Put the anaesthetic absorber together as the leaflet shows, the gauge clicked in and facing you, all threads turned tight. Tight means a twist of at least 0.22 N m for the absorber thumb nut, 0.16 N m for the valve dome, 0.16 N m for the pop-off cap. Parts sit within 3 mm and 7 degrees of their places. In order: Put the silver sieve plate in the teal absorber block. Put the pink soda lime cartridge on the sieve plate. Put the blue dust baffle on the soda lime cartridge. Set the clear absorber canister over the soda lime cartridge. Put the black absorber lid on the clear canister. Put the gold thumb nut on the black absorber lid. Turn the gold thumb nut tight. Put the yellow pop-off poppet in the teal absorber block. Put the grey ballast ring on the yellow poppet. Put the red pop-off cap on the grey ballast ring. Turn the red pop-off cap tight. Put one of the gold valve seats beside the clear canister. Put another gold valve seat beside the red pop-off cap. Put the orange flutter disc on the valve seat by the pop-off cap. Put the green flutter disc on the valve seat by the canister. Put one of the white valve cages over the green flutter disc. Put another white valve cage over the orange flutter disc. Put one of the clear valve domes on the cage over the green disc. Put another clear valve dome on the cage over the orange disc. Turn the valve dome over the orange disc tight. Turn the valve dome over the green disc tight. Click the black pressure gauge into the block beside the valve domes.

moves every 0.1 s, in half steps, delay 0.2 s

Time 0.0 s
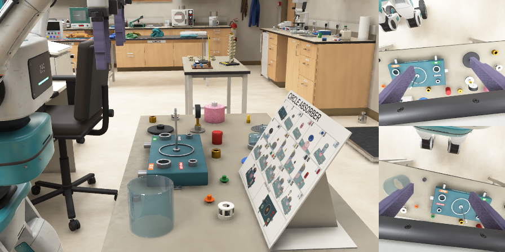C517 R441536519500600500490500599128e438482445 L439529604500600500490500600128e370486620

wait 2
L500500502
L498498504498498498500
L496498506498496496500
L494498508498496496500e484504503
L494498508496496494500e480506503
L493496510494494494500e478510507
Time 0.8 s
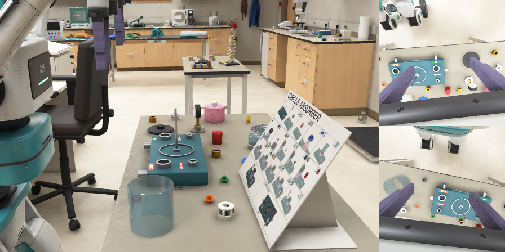C517 R442536519500600500490500599128e438482445 L439529605502600499489501599128e369487621

L491496514494494492500e477514509
L489498513494494492500e473516511
L489498513495492490500e471518510
L489498513493492490500e469522510
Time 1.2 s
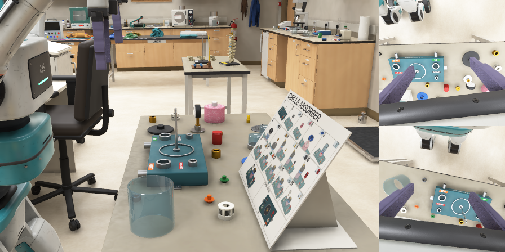C517 R442536519500600500490500599128e438482445 L437528607507600496485505599128e364490622

L489500513491492489500e469526512
L491500514489492487500e467530512
L491500512489492487500e467534514
L491502510487494487500e471538514
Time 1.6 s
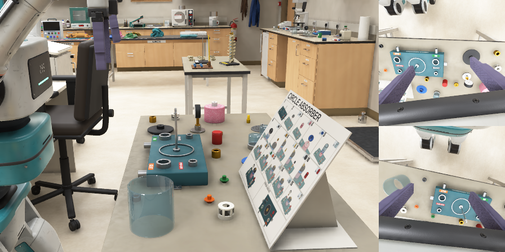C517 R442536519500600500490500599128e438482445 L435528610516598490480513597128e357495625

L494504508487494485500e471540514
L496504504487496485500e475542515
L498504500485496485500
L502504496485498485500
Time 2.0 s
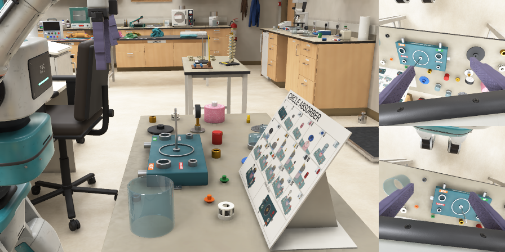C517 R442536519500600500490500599128e438482445 L433528612527594482477525594128e350503628

L506504494485500485500
L509504488485502485500
L511500483485502485500e497548514
L513498477485504485500e507550516
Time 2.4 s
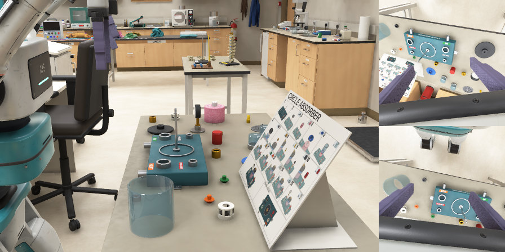C517 R441536519500600500490500599128e438482445 L434529612539588472479538590128e347515632

L517496473487506485500e513550517
L518492469487508485500e519544515
L518488463487510485500e521540513
L520486459489512483500e527540513
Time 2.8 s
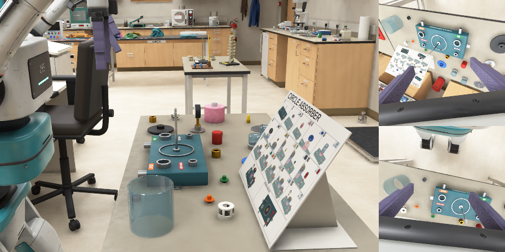C517 R441536519500600500490500599128e438481445 L437529607548578461487550585128e348525635

L520482457491514483500e531532512
L518476455493514484500e535524512
L516470455493514484500e539520512
L514464455493514484500e536512510
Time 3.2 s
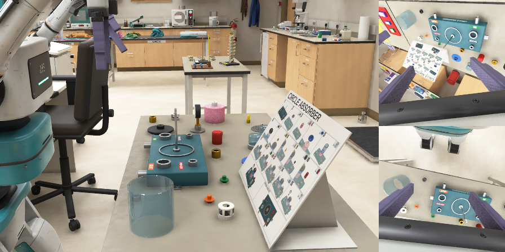C517 R442536519500600500490500599128e438482445 L441526598553568450502558581128e354534638

L512462455495514484500e534504508
L513460453497516482500e534498506
L509460452497516482500e530494504
L506460454499514484500
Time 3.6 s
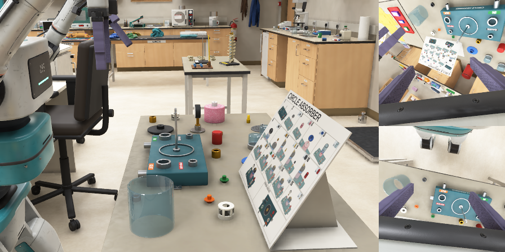C517 R441536519500600500490500599128e438482445 L445518588555559441518560578128e362537640

L508468454501512488500
L519490451504512500500e550478499
L535526452511510517500e560466495
L544560458518506529500e553448491
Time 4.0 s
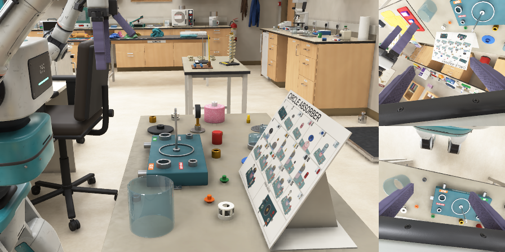C517 R441536519500600500490500599128e438482445 L447510577555553435533558575128e370535641

L546578468522500535500e551446487
L543590478528496540500e557442481
L537588486528496536500e555452479
L528582494528494532500e549456477
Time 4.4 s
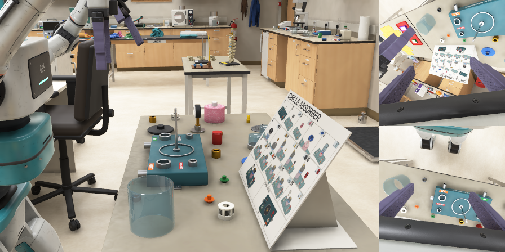C517 R441536519500600500490500599128e438482445 L455520568540569440526554580128e382525639

L522576501529492528500e543456474
L518568509529492524500e537460474
L513560515529490522500e533462474
L509552519529490520500e531464474
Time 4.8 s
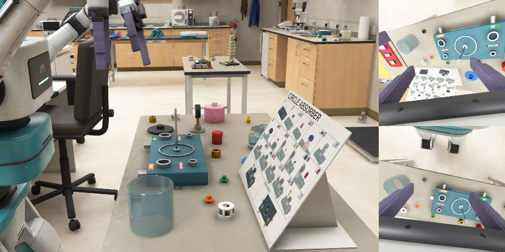C517 R442536519500600500490500599128e438482445 L462539567521588458510540591128e394514634

L507544520527492515500e525468475
L507540520523492513500e521474477
L505532522521492511500e517476479
L503524522520494509500e513478481
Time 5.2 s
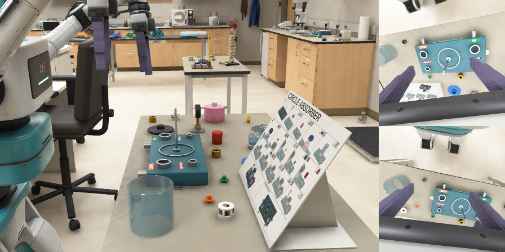C517 R441536519500600500490500599128e438481445 L465551571509597480499521598128e401506628

L501518518516494507500e509482484
L501516514514494505500
L501510512510496503500
L500506508506498502500
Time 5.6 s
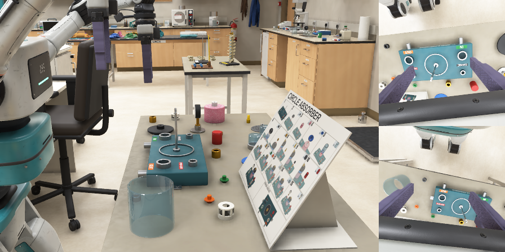C517 R442536519500600500490500599128e438482445 L465557575502600494492506600128e405502624

L500504506504498502500
hold
hold
hold
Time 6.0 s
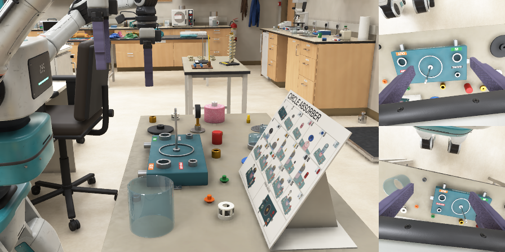C517 R441536519500600500490500599128e438482445 L465559577500600500490500599128e406501622

B500500504
B500500514
B500500525
L498500502 B500500536
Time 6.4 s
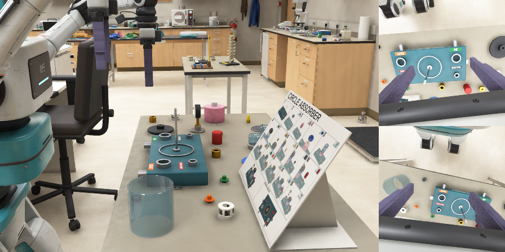C517 R441536520500600500489500599128e438482446 L465559578500600500489500599128e406501623

R500500502 B500500546
B500500555
B500500563
B500500569
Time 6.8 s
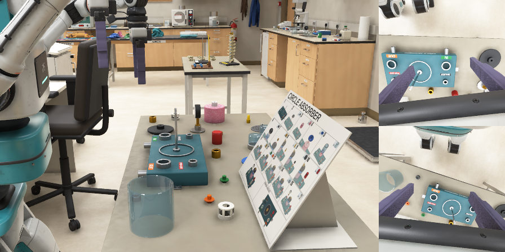C517 R439536529500600500477500597128e444482453 L454559589500600500477500597128e393501626

L498500502 B500500572
R498500500 B500500575
B500500576
B500500576
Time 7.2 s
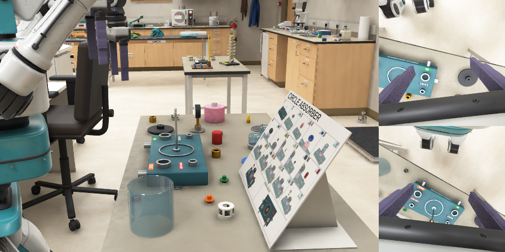C517 R431536544500600500456500590128e452482470 L433559606500600500456500590128e366501629

B500500573
B500500569
B500500563
B500500556
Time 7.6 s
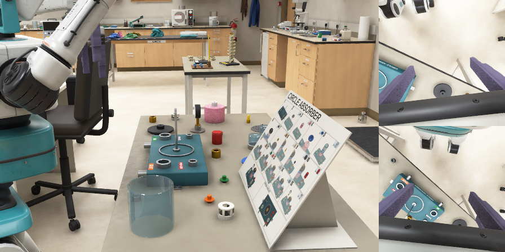C517 R420536557500600500437500578128e457482491 L407559619500600500437500578128e336501625

L502500500 B500500547
B500500537
R502500500 L502500498 B500500527
B500500516
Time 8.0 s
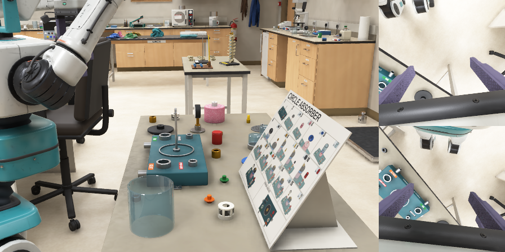C517 R410536565500600500425500566128e457482507 L388559624500600500425500566128e315501618

L502500498 B502500505
L502500500 B512500500
R502500500 B527500499
B542500500
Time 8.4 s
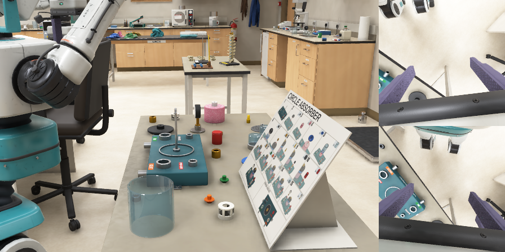C517 R408536567500600500422500563128e457482512 L384558625500600500422500563128e309501615

B550500500
B550500500
B543500500
B531500501
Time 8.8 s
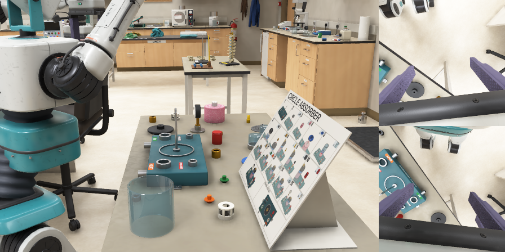C517 R420536582500600500422500563128e468482524 L396559640500600500422500563128e320501627

B514500500
B503500495
B500500486
B504500475
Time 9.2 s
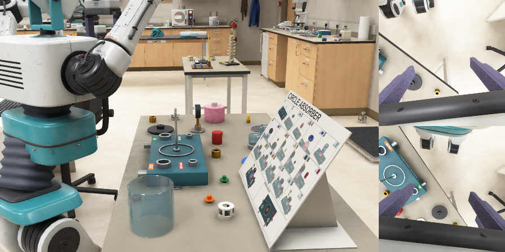C517 R428536591500600500423500563128e477482536 L404559649500600499422500563128e329501639

R504502502 L506502502 B508500463
B511500453
R502500498 L502500498500502500500 B513499444
B515499437
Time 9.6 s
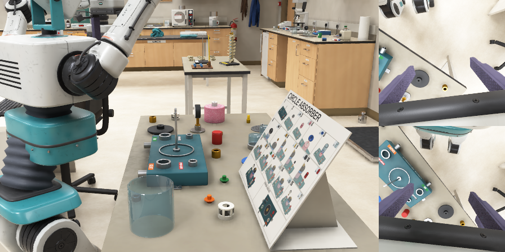C517 R434536588500600500429500570128e478482530 L416559648500600500428500570128e339501644

L502500500 B516499431
R502500500 B516499427
B517499425
B517499425
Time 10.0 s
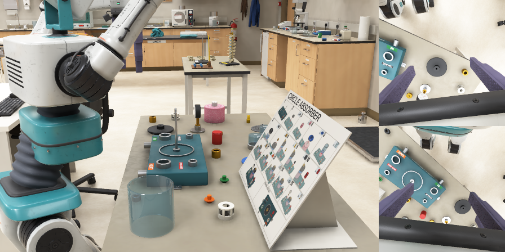C517 R451536582500600500444500583128e482482517 L445559644500600500445500583128e367501655

B516499426
B516499429
B515499434
B513499441
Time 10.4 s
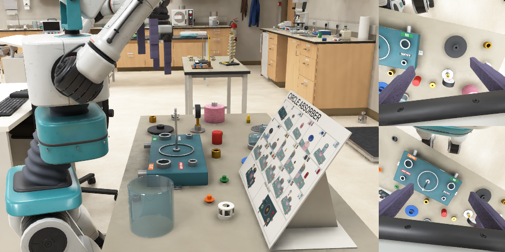C517 R467536571500600500465500594128e483482500 L476559633500600500465500594128e403501661

B511499448
B509499458
B507500468
R500500502 L498500502 B505500479
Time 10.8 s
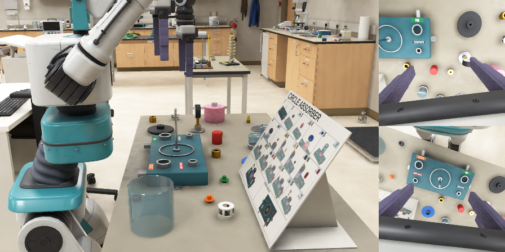C517 R478536559500600500482500598128e481482487 L497559619500600500482500598128e432501660

B502500491
R498500502 L498500502
hold
hold
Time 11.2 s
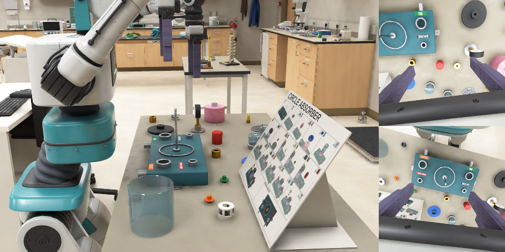C517 R481536556500600500487500599128e479482482 L503559615500600500488500599128e443501658

hold
R505510484500502500494 L516510507500500498460
R510520462500502502500 L533524518500500496460
R520536435500504504500 L559544529500502492460
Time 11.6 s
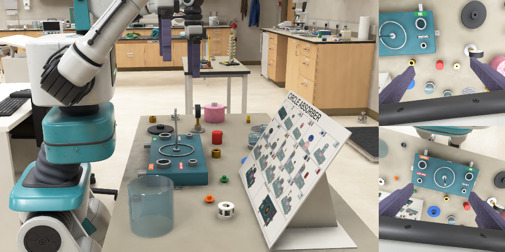C517 R481536556500600500487500599128e479482482 L503559615500600500488500599128e442501658

R527550413500506506500e517528413 L580558540503502488460
R529556401500508508500e513534403 L592564547503502484460
R528558397500510508500e509542402 L596564547501504480460
R524558397497512510500e501548404 L595566549501504476460
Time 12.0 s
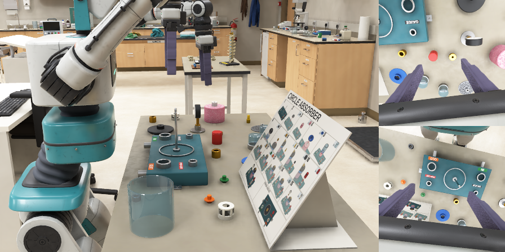C517 R486545540497600500491500600122e483486468 L517569623507600501489500599088e446505659

R518558397497512510500e493550407 L597566549503504474460
R508558396499514510500e481552405 L599566549504504472470
R498560396499516512500e473556406 L600564547502504470500
R488560397499514512500e463560410 L597564549502504472500
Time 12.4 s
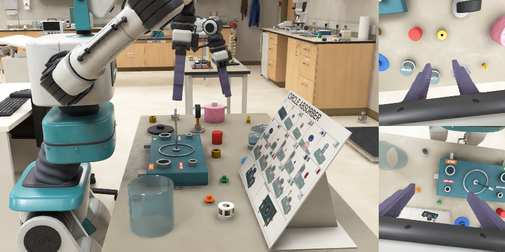C517 R491559517490599501500499600122e483496446 L539584634523597502492500600048e452513659

R479558399499514510500e453562413 L597564549501504474500
R471558398499514510500e440566417 L596564547501504476500
R463558400499512510500e430570422 L594564545501504478500
R457558404499510510500e420574428 L586562543501502482500
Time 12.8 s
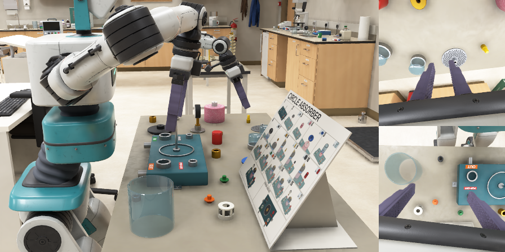C517 R487572494481598503512499599122e475510425 L560599645541591501495501600033e458522658

R457558408500510508500e413574439 L572556538501500484500
R461556414500508506500 L549542525501500488500
R466552426500506506500 L527528513
R477540449498504504500 L514514505502500496500
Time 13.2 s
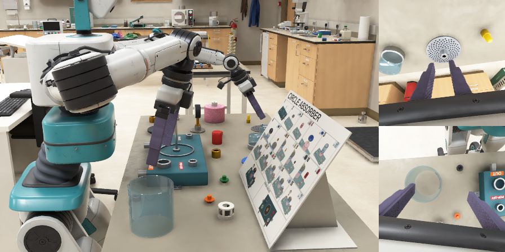C517 R479585473475597506520499598122e457527408 L576612654551586501497501600033e468535652

R489526473
R497514490
R500504496
hold
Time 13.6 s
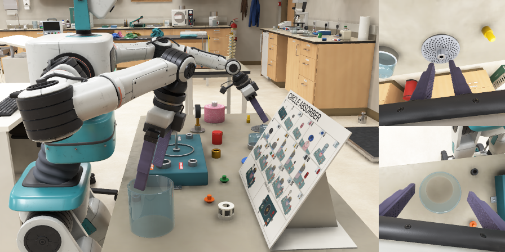C517 R474593464473596506522500598122e444537403 L579615655553585502497500600033e470539649

hold
L498516498
L498532496
L498536496
L500526500500500500477
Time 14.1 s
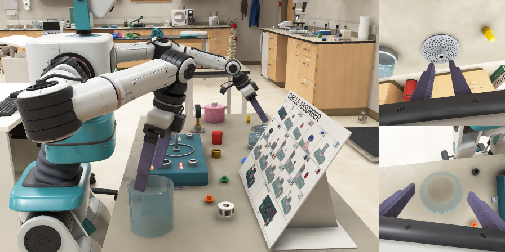C517 R474593463473596506522500598122e444537403 L579616655553585502497500600033e470539649

L500514500
hold
hold
hold
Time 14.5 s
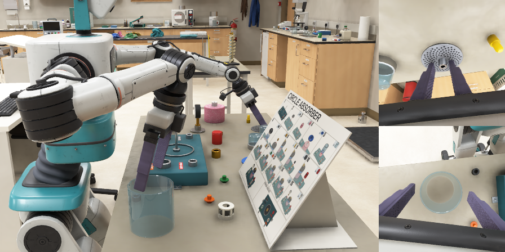C517 R474593463473596506522500598122e444537403 L578622654553585502497500600033e471543649

L500502500
L500498500
L498482498498502500492
L494458494498506500500
L473432473500512500500e470448532
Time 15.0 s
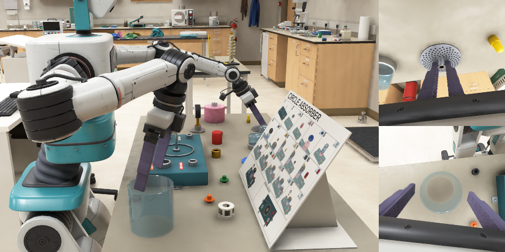C517 R474593463473596506522500598122e444537403 L578622654553585502497500600017e471543649

L453418449500518500500e451432545
L434426432500524500500e443440547
L424438422500528502500
L418446415500530502500
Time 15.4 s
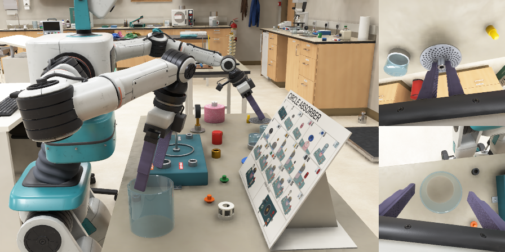C517 R474593463473596506522500598122e444537403 L573609648553584497506500600017e464533655

L415450411498534502500
L415456411498538502500
L415458411500540500500e457486522
L413458409500544500500e463486516
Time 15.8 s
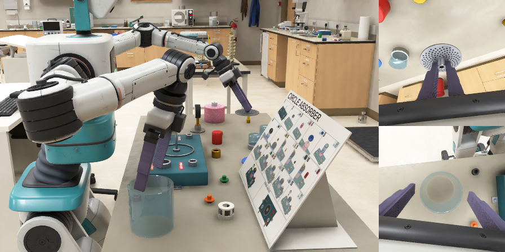C517 R474593463473596506522500598122e444538403 L556596630551585485528500596017e451525664

L411456409498546502500e471494512
L411456411498546502500e477494509
L413456411500546502500
L413456409500544502500
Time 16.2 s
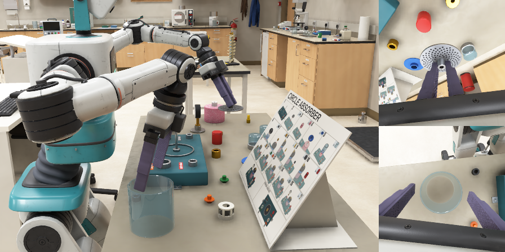C517 R474593463473596506522500598122e444538403 L537586610544585470557499582017e442523668

L411456409500542502500
L411456413498538500500e500484494
L411456413498536500500e502476492
L411460411500532502500e513472487
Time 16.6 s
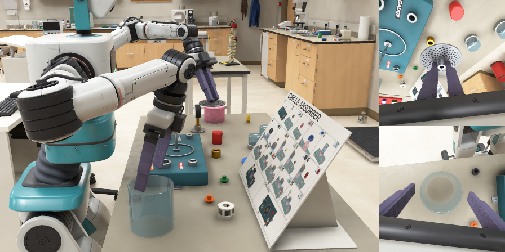C517 R474593463473596506522500598122e444537403 L515576588530585457582499557017e440520668

L413468411500528502500e519472483
L418484419498524502500e519476483
L428500430498520500500e521480481
L454514453498514500500
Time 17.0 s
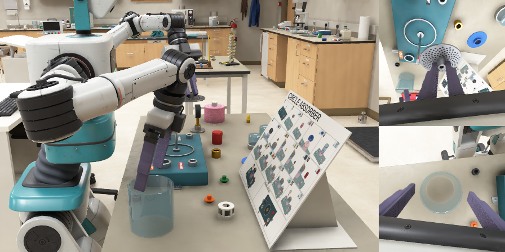C517 R474593463473596506522500598122e444538403 L498568571521585452592499539017e442515665

L479524479498508502500
L492518494
L500504500500500500500
hold
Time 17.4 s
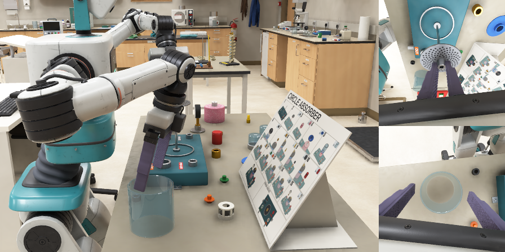C517 R474593463473596506522500598122e444538403 L488571560515585449596500529017e446513663

hold
L502506500
L502510500
L500514500
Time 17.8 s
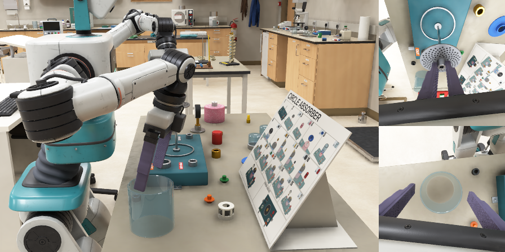C517 R474593463473596506522500598122e444538403 L488572560515585449596500529017e446513663

L500522500
L500544500
L500566500e510518503
L500588502e516524499
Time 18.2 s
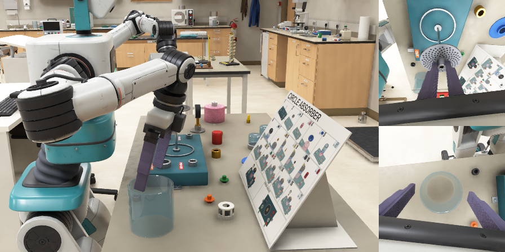C517 R474593463473596506522500598122e444538403 L488575560515585449596500529017e447514663

L500598500e522532497
L500598502e524536495
L500588502
L500562500
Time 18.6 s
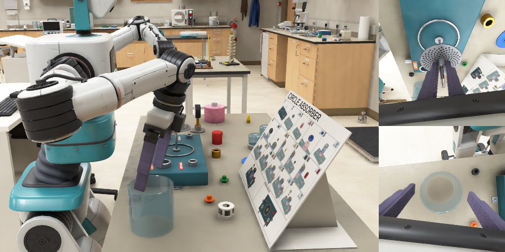C517 R474593463473596506522500598122e444538403 L488593560515585449596500529017e451520663

L500538500
L500518502
hold
hold
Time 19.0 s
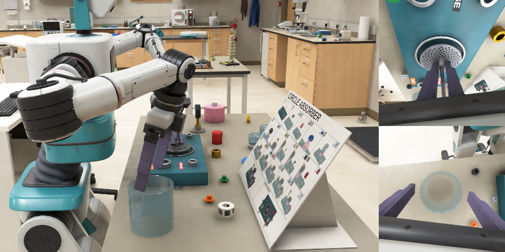C517 R474593463473596506522500598122e444537403 L488608560515585449596500529017e455526662

L500502500500500500514
hold
hold
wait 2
L500500500
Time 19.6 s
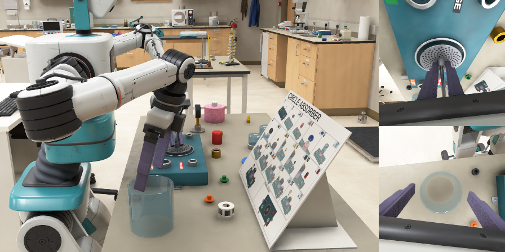C517 R474593463473596506522500598122e444537403 L488609560516584449596500529017e455527662

L500494500
L500476500
L500454500
L500418500
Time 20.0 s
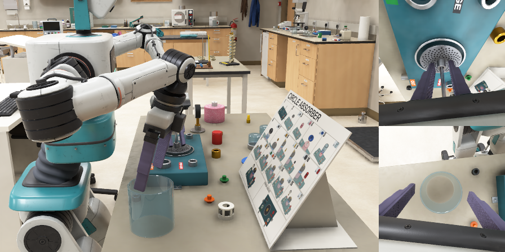C517 R474593463473596506522500598122e444537403 L488608560515584449596500529031e455527662

L500390500e472450502
L498384500502502502500e474446499
R500500500 L500392502504502502500
L505422518504502502500
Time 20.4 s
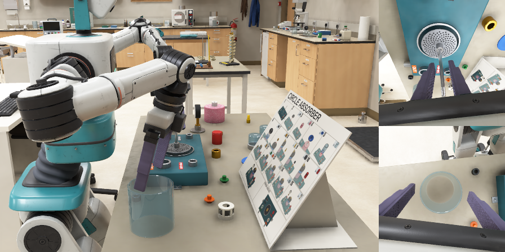C517 R474593463473596506522500598122e444537403 L488591560516585449596500529031e450519663

L514458543506502502509
L526488578508504502500
L536510608512506503500e460528528
L539522622516506503500e463526524
